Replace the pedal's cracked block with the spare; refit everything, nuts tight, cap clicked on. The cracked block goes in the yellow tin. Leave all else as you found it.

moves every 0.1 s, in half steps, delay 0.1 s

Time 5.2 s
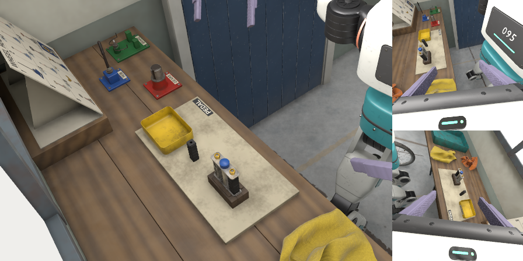C547 R495647474489563423408464483128e559649547 L563656376467567567589498546128e637661308

hold
R500494500 L500494500
R500480500e500482500 L500480500e500480500
R500466500e500464500 L500464500e500464500
R500458500e500456500 L500458500e500458500
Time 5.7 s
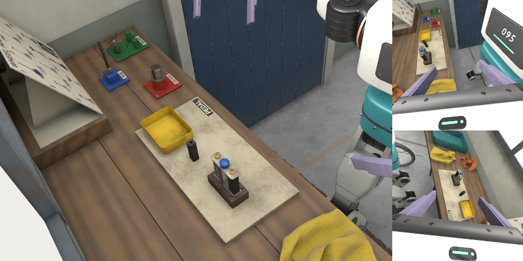C547 R495644474490563423408464483128e558647547 L563653376467567567589498546128e637659308

R500462500e503460501 L500464500e500462500
R500474500e503472501 L500474500e503472501
hold
hold
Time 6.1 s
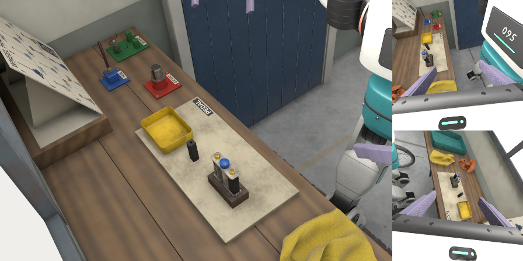C547 R495637474489563423408464483128e559639547 L563646376467567567589498546128e637651308

hold
hold
hold
B500500498
B501500489
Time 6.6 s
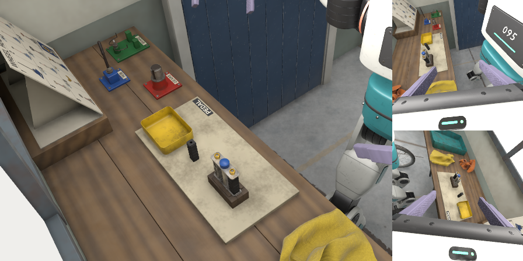C547 R495637474489563423408464483128e559639547 L563646376467567567589498546128e638651308

B503500474
R499500503 L498500501 B504500459
B505500447
L499500503 B506500438
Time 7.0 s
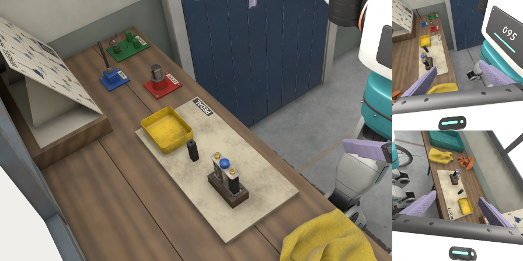C547 R498637482484564424407464489128e566639551 L558646379472567569592498540128e628651306

R501500502 B507499432
B507499429
B507499430
B506500434
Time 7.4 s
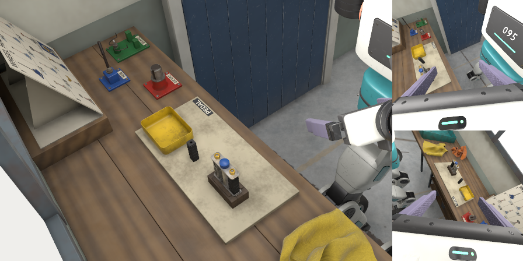C547 R507637504469563429407464508128e588639557 L546647391486567573598498521128e599651305

B505500441
B505500451
B504500464
R498500497 L499500498 B502500478
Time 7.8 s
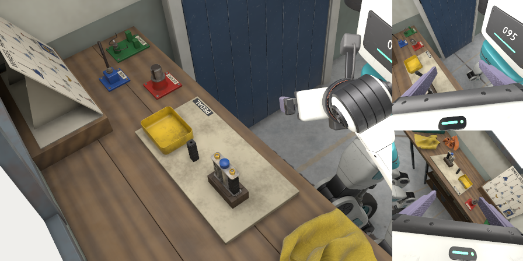C547 R520637522457563436410464525128e609639559 L537646403500567574600498503128e574651309

hold
R499500498
hold
hold
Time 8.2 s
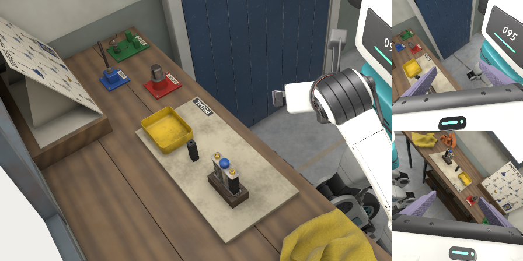C547 R522637524454563438411464528128e613639559 L536646405502567574600498499128e569651311

hold
hold
R499500498
R496500498498498501500
R490502495497496499500
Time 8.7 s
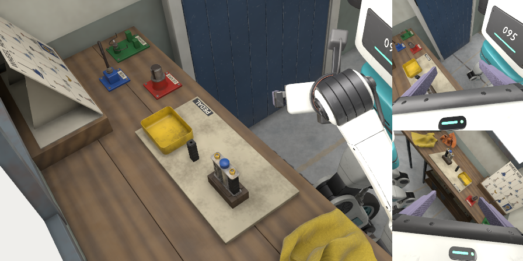C547 R522637524455563437411464528128e613639559 L536646405502567574600498499128e569651311

R480502491494494499500
R474502488492490498500e465502513
R468504483492488498500e453506516
R462504477491486497500e446504516
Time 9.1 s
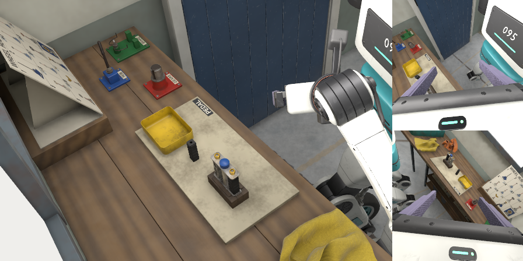C547 R518637523458561433409466525128e608639560 L536646405502567574600498499128e569651311

R456506472489484498500e434504516
R450508466488482496500e426506514
R445510459487482494500e422504512
R443512451488480493500e416500506
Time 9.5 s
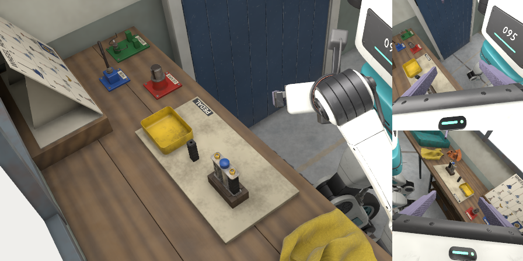C547 R507639515471556422405471515128e594640564 L536646405502567574600498499128e569651310

R438516445491478494500e408498502
R438518437490478492500e402498496
R437520428492478491500e401496487
R439524420494478490500e398494478
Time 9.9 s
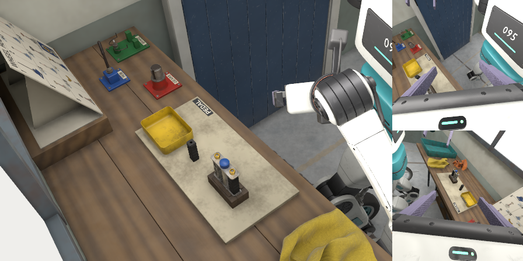C547 R496642504486551415403477502128e573640564 L536646405502567574600498499128e569651310

R442528414496478491500e397492469
R446530409499478491500e398492459
R451532405501478490500e402486451
R458532401503480491500e408482445
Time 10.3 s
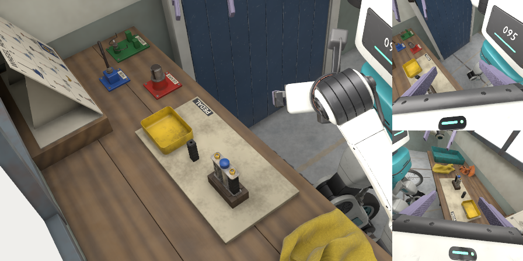C547 R482649483508549413403485483128e550638557 L536646405502567574600498499128e569651310

R464534400507482493500e411480439
R470536401508482495500e416482433
R475536402511482495500e425480427
R480536406512484497500e436478427
